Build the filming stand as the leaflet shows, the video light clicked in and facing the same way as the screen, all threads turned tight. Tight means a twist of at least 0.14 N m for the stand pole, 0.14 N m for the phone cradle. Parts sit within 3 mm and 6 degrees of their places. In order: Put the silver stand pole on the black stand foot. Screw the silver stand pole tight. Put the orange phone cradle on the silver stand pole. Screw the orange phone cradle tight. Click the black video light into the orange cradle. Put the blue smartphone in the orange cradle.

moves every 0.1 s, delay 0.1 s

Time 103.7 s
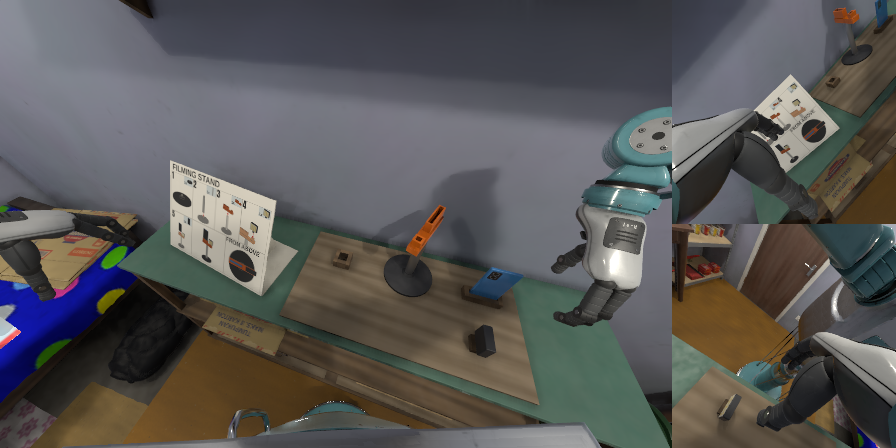C547 R586581292506600503452506413076t515502624i521592625m504593625e627536254 L392577303500600500453500412096t515512623i521394624m504394625e370576230

R503506506506532491500
R503506508507537492500
R503506509507541493500
R503504510506544494500
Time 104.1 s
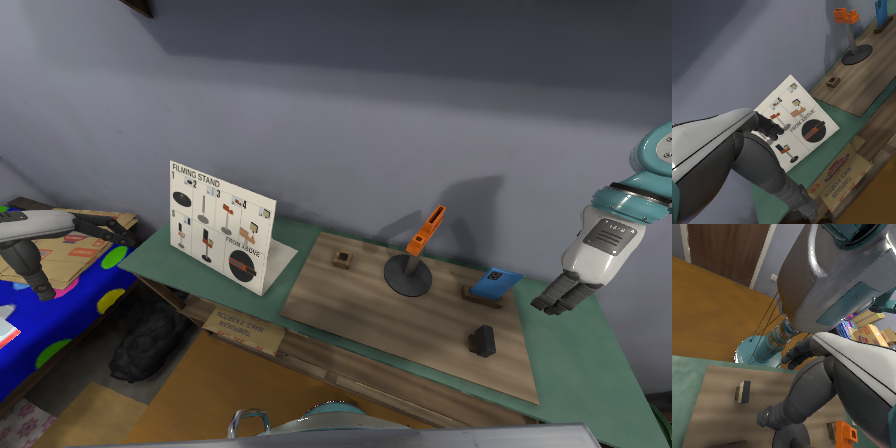C547 R588584295521598505416521450076t515502624i521592625m504593625e629536247 L392577303500600500453500412096t515512623i521394624m504394625e370576230

R503502512506547496500
R504500513507548499500
R504498514507547502500
R504496514507545505500
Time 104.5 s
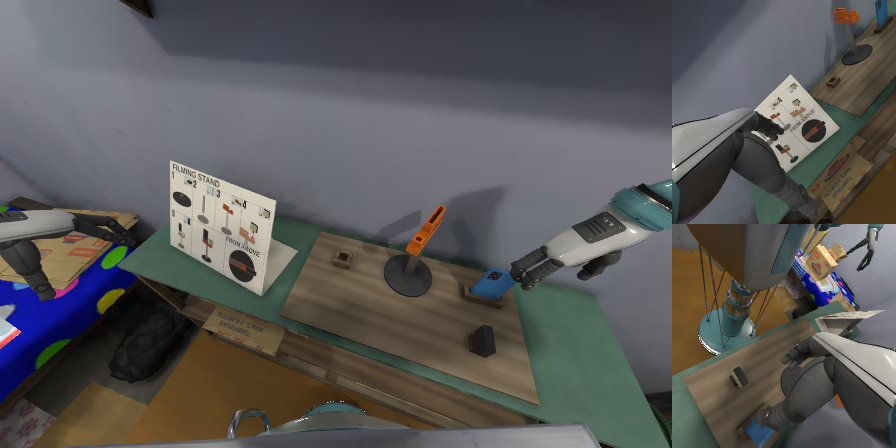C547 R590584300525597497405525517076t515502624i521592625m504593625e631536237 L392577303500600500453500412096t515512623i521394624m504394625e370576230

R504493515506542507500
R505491514506538509500
R504491513506533509500
R504491511506528509500
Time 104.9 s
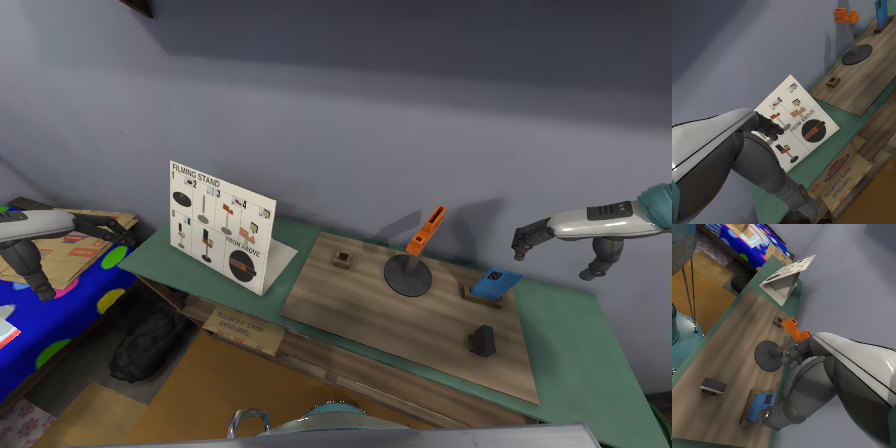C547 R591581306511599495427512568076t515502624i521592625m504593625e631536228 L392577303500600500453500412096t515512623i521394624m504394625e370576230

R503491509505522508500
R503492507504516507500
R502495505503510505500
R501498502
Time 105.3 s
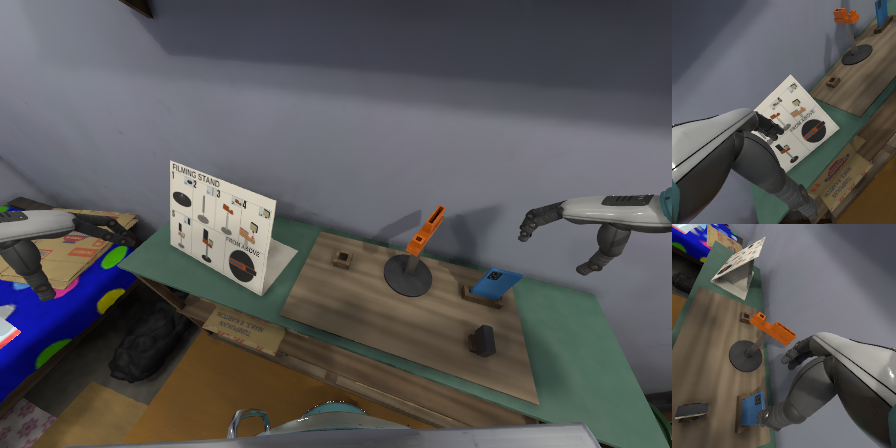C547 R592578310500600500446500584076t515502624i521592625m504593625e630536224 L392577303500600500453500412096t515512623i521394624m504394625e370576230

hold
R500500500500500500500
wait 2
R498504495500494500500
R496510489500486500500
